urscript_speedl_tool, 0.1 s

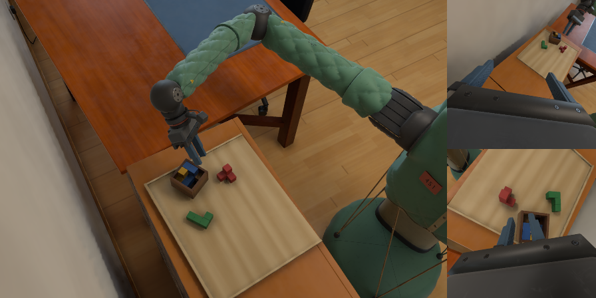R -67 1113 626, 40 81 -43, -29 -34 -90, 29. L 209 905 118, -72 57 39, 48 2 87, 110. Camera 1216, 0 86 51, 100 0 0

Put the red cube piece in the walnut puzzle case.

speedl(in_tool([0.106, -0.030, 0.033, 0.15, -0.76, -0.99]), a=5) # right
rq_move(187) # right
speedl(in_tool([0.000, 0.000, 0.000, 0.00, 0.00, 0.00]), a=5) # left
rq_move(0) # left
